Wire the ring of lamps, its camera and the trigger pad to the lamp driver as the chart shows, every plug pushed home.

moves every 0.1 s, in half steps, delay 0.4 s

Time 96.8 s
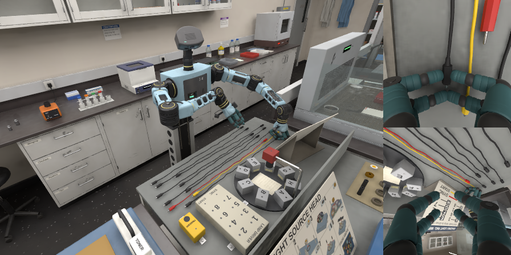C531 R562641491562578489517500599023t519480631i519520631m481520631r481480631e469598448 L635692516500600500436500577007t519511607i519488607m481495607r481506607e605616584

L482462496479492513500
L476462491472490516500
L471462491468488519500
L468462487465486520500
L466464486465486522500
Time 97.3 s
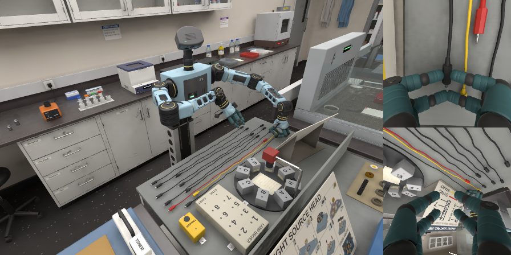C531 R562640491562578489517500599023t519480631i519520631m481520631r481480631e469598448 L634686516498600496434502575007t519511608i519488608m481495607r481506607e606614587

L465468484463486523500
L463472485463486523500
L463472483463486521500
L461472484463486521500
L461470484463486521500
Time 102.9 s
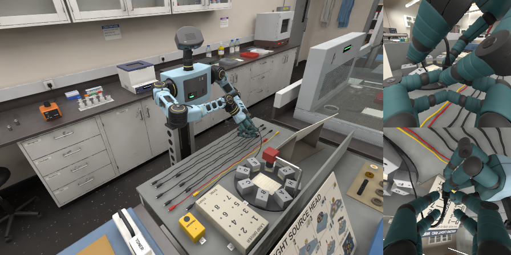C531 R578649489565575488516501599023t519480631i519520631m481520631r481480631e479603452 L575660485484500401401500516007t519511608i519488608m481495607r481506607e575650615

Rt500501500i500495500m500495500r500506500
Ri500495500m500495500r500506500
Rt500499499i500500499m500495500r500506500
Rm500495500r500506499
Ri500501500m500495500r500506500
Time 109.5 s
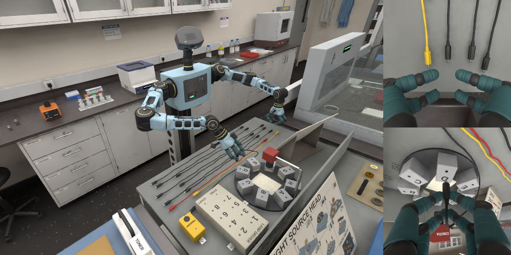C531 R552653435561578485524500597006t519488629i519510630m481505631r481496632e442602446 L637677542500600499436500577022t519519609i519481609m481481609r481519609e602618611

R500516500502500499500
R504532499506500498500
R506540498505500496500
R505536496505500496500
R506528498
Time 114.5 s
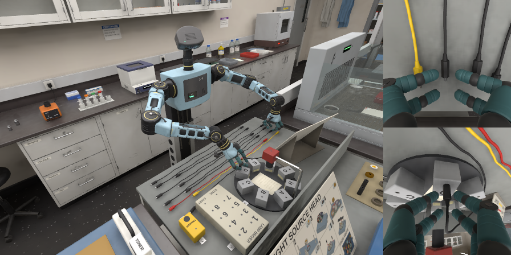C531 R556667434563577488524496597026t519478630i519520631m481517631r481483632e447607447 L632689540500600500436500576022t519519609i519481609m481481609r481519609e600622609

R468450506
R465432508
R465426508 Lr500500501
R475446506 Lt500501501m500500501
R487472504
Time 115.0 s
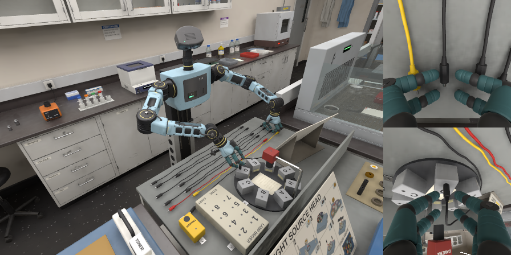C531 R550661435563577487524496597024t519480631i519520631m481520631r481480631e441605447 L632691540500600500436500576021t519519609i519481609m481481609r481519609e600623608

hold
Li500499501
Lm500499501
Lt500501501
hold
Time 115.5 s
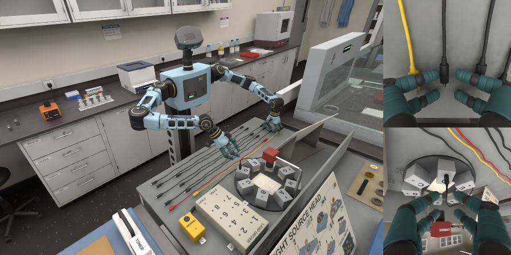C531 R545651436563577487524496597023t519480631i519520631m481520631r481479631e435601447 L632691540500600500436500576021t519519609i519481609m481481609r481519609e600623608

R503500501
hold
Lt500502502r500500502
Li500499502
hold
Lm500499501
Li500498501r500501501
Lt500495500i500505500m500505500r500495500
hold
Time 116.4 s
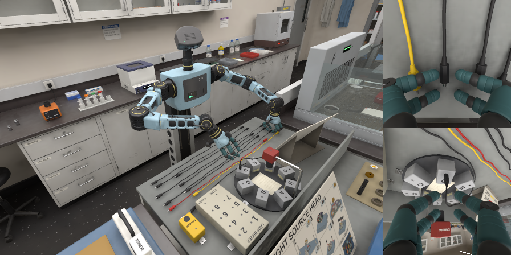C531 R546651436563577488524496597023t519480631i519520631m481520631r481479631e435601447 L632691540500600500435500576021t519519609i519481609m481481609r481519609e600623608

Lt500495500i500505500m500505500r500495500
Lt500495500i500505500m500505500r500495500
Lt500496500i500505500m500505500r500495500
Lt500501500i500499500m500505500
Lm500505500r500495500
Lm500505500r500495500
Lt500501501m500504501r500496501
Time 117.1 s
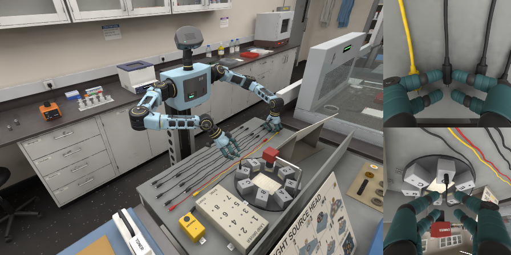C531 R546651436563577488524496597023t519480631i519520631m481520631r481479631e435601447 L632691539500600500436500576010t519513609i519487609m481487609r481513609e600623608

Lt500499500i500502499m500501499r500500499
Lt500496498i500507497m500505496r500496496
Lt500493495i500511493m500509492r500491492
Li500511493m500510492r500490492
Lt500493496
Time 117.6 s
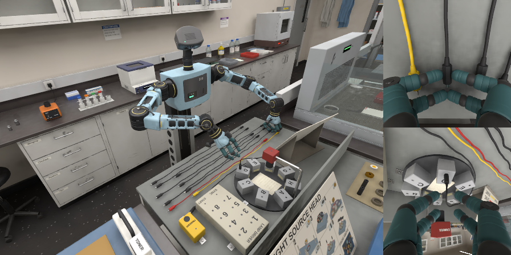C531 R546651436563577488524496597023t519480631i519520631m481520631r481479631e435601447 L632692539500600500436500576011t519514608i519486608m481493608r481507608e600623608

hold
hold
R513492538498498501500 L499490503i500510494
R526486576 L499480503
R537480604498496501500e544494492 L498470501496500501500
R537478610498496501500e552490491 L494468500493498504500
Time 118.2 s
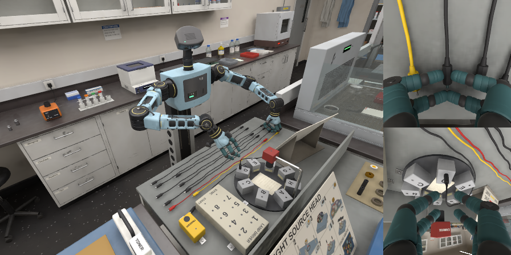C531 R546651436563577488524496597023t519480631i519520631m481520631r481479631e435601447 L632692539500600500436500576007t519512607i519488607m481495607r481505607e600623608

R537480610498496501500 L490464495486494509500e503482516
R537480608498496501500 L484462491479490511500
R536480606498494501500 L480462484472488516500
R536480606498494501500 L475464481467488520500
R536480606498494501500 L472464480463486523500
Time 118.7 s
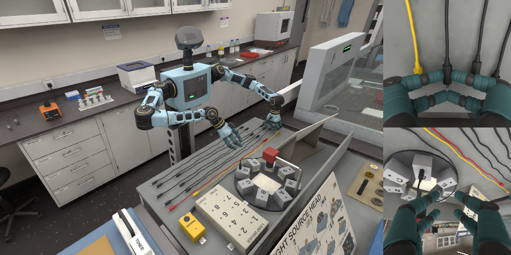C531 R552648454563577488522497597023t519480631i519520631m481520631r481479631e442600446 L631687539499600497435501576007t519512607i519488608m481495607r481505607e600622610

R537480608 L470466479463486523500
R535480609498496501500 L468468475463486523500
R532480601499496503500 L465470472463486521500
R521486569 L465472472463486521500
L465472472463486521500
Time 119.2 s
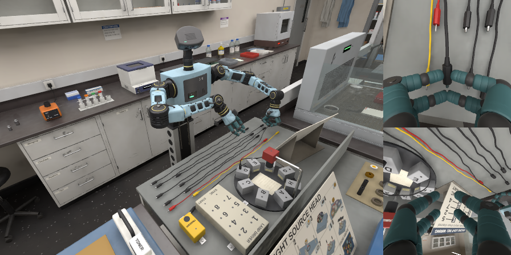C531 R561643478562577489519499598023t519480631i519520631m481520631r481479631e458599446 L626679535487595473427509568007t519512607i519488608m481495607r481505607e600617617

L464470470463486523500
L462470469463486523500
L461472467463486521500
L459474465463484521500
L455478460463484521500
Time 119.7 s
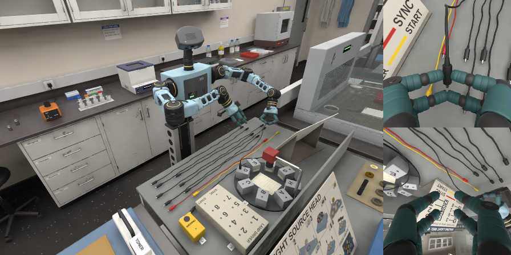C531 R567641495561578489517501599023t519480631i519520631m481520631r481479631e475598450 L619672528477581446418515556007t519512607i519488608m481495607r481505607e598613624

L447482455461486522500
L440486447461486522500
L431488441463486521500
L428490438463486521500
L426492436463486523500
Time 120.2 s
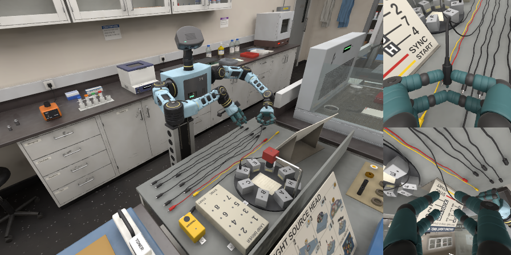C531 R567641495561578489517500599023t519480631i519520631m481520631r481479631e475598450 L610666519474558423410514541007t519512607i519488608m481495607r481505607e596610628

L428492436463484523500e459596480
L428490436465484520500e447602474
L428490438466486518500e437604469
L431492441470488517500
L436494448475490515500
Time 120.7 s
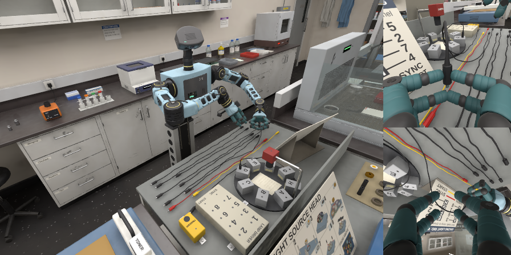C531 R566641494561578489517500599023t519480631i519520631m481520631r481479631e475598450 L596663504476528407404509528007t519512607i519488608m481495607r481505607e591624627

L447496455482492510500i500511492
L465496472
hold
hold
hold
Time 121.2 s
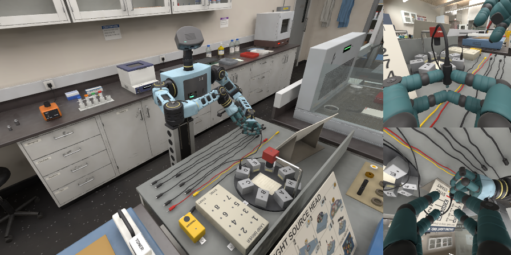C531 R566641494561578489517500599023t519480631i519520631m481520631r481479631e475598450 L581661490483503401401501517007t519512607i519488608m481495607r481505607e578645620

hold
L496500501
R496498501
hold
R496498501
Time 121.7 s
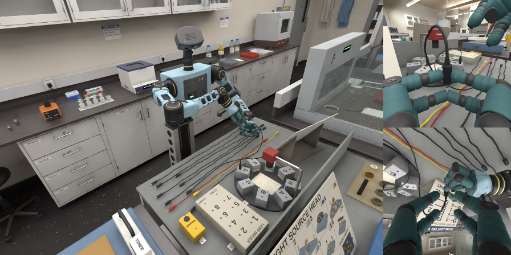C531 R566641494561578489517500599023t519480631i519520631m481520631r481479631e475598450 L579660488485500401401500515007t519512607i519488608m481495607r481505607e574649617

hold
hold
hold
hold
hold
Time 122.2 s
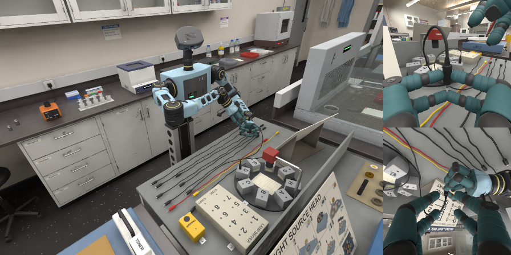C531 R566640494561578489517500599023t519480631i519520631m481520631r481479631e475598450 L578661488484500401401500516007t519512607i519488608m481495607r481505607e574650617

hold
hold
hold
hold
hold
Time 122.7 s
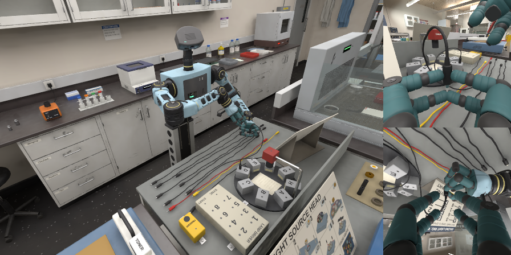C531 R566640494561578489517500599023t519480631i519520631m481520631r481479631e475598450 L578661488484500401401500516007t519512607i519488608m481495607r481505607e574650617

hold
hold
hold
R500500500
R513510496
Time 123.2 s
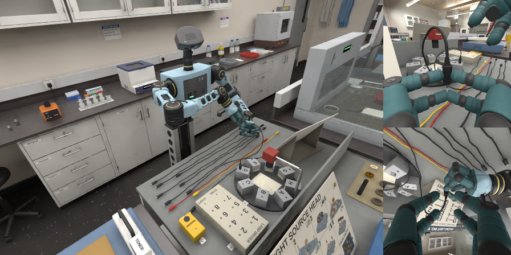C531 R566640494561578489517500599023t519480631i519520631m481520631r481479631e475598450 L578661488484500401401500516007t519512607i519488608m481495607r481505607e574650617

R529520492
R539526491501498502500
R541526490
R538524493
R533520493501500502500
R528516495
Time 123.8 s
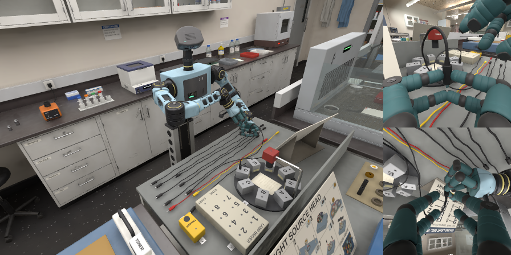C531 R570643493561578490516500599023t519480631i519520631m481520631r481479631e476599451 L578661488484500401401500516007t519512607i519488608m481495607r481505607e574650617

R523512494
R520512495e513498506
R518510496e510500505
R512506498
hold
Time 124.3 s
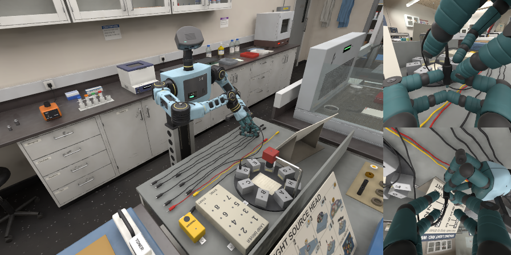C531 R578648492560580491516500599023t519480631i519520631m481520631r481479631e482602454 L578661488484500401401500516007t519512607i519488608m481495607r481505607e574650617

hold
hold
R496498501
hold
hold
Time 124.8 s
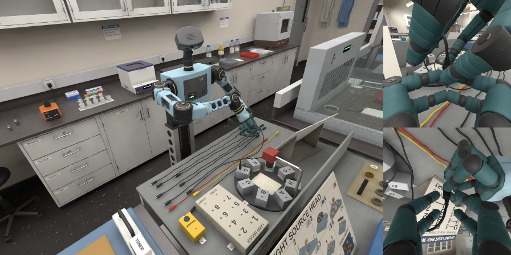C531 R582650491560580490516500599023t519480631i519520631m481520631r481479631e485602455 L579661488484500401401500516007t519512607i519488608m481495607r481505607e575650617

Rt500505500i500495500m500495500r500505500
hold
Rt500505500m500495500r500505500
Rt500505500i500495500m500495500r500505500 Lt500494497i500511491
Rt500505500i500495500m500495500r500505500
Rt500501500m500495500r500505500
Ri500501500m500495500r500505500
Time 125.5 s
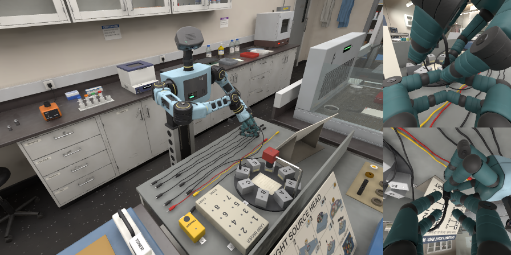C531 R582650491560580490516500599015t519485631i519516631m481516631r481484631e485602455 L578661488484500401401500516007t519512607i519488608m481495607r481505607e575650617

Ri500501500m500495500r500505500
Rt500500499m500495500r500505500
Rm500495500r500505500
Rm500495500r500505500
Rm500494500r500506500
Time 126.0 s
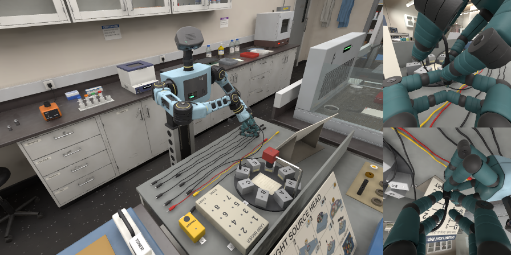C531 R582650491560580490516500599012t519486632i519514631m481509631r481490631e484602455 L578661488484500401401500516007t519512608i519489607m481495607r481505607e575650617

Rt500502500i500496499m500495498r500506498
Rt500513495i500479491m500479488r500521488 Li500510493
Rt500523488i500466479m500466474r500535474
Rt500527484i500461472m500460467r500540467
hold
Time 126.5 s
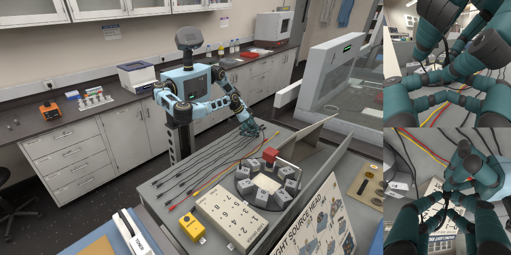C531 R582650491560580490516500599013t519486631i519514631m481506633r481493633e485602455 L578661488484500401401500516007t519512608i519489607m481495607r481505607e575650617

hold
Lt500496497i500506496m500505496r500494496
Lt500499499i500501499m500501499r500499499
Lt500502500i500498500m500498500r500502500
Lt500504500i500496500m500496500r500504500
Lt500507500i500493500m500490500r500510500
Lt500507500i500492501m500490501r500510501
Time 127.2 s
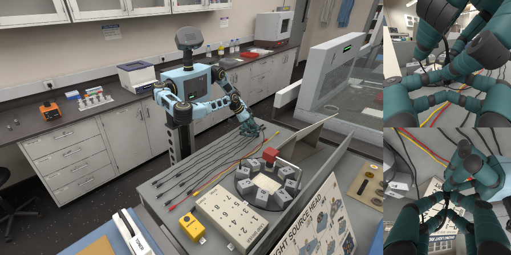C531 R582650491560579490516500599006t519488630i519511631m481504632r481495632e485602455 L578661488484500401401500516008t519513608i519488607m481494607r481506607e575650617

Lt500503500i500496501m500491501r500508501
Li500499501m500495501r500505501
Lt500499501
hold
Li500500501
hold
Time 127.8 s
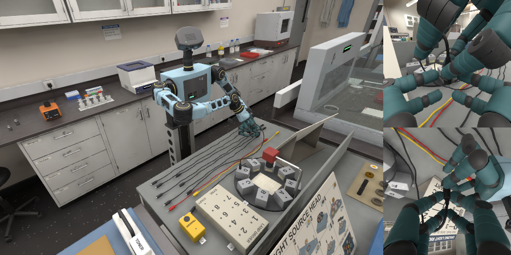C531 R582650491560579490516500599006t519489630i519511631m481504632r481495632e485602455 L578661488484500401401500516024t519520608i519480608m481483608r481517608e575650617

L498500501
R498494501 L499504503
R498490501 L499510504
R498484501 L499516509
R496482501 L499516517
R496482501 L501510529
R496480501 L505504545
R496480501 L509500563
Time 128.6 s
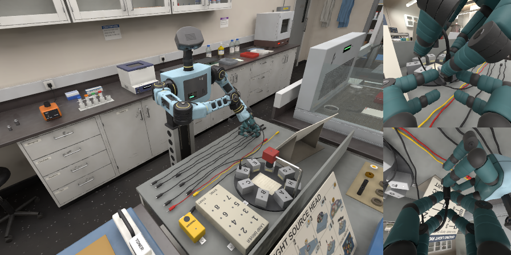C531 R582649491560579490516500599006t519489630i519511631m481504632r481495632e485602455 L579661488484500401401500516023t519520609i519481609m481482609r481519608e574650617

R493482485 L513498570503502497500
R482488447499504498500 L517498556516506490500e526450544
R471496408499506498500 L519498538526512485500e568424528
R464506388499508496500 L520500523533514480500
R462512382499508496500 L522500520535516480500
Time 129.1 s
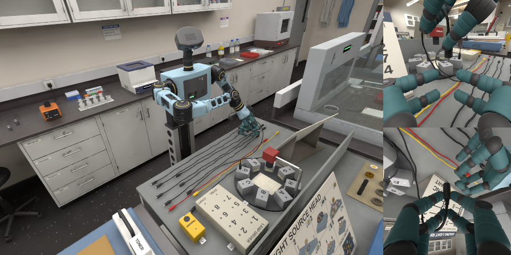C531 R582645491560579490516500599006t519489630i519511631m481504632r481495632e485600455 L580664496484501401401500516023t519520609i519481609m481481609r481519608e570649623

R462516386499508498500 L524498521537514479500
R463524392499506498500 L524498526537514479500
R466540400499506498500 L526500527537514479500
R472548417499506498500 L526504527535514480500
R481534449 L528506526537514479500
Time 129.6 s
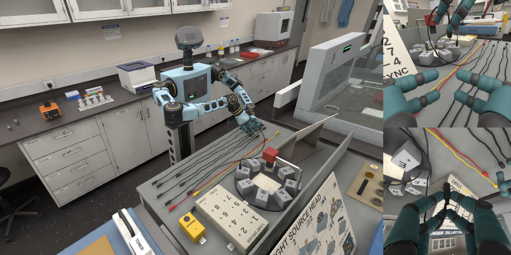C531 R577645472561578488520500598006t519489630i519511631m481504632r481495632e473600450 L584664505478522405403507524023t519520609i519481609m481481609r481519608e583632630

L527508525537514479500
L527510525537514479500
L525510525537514479500
L525508523537514479500
L525508523537514479500
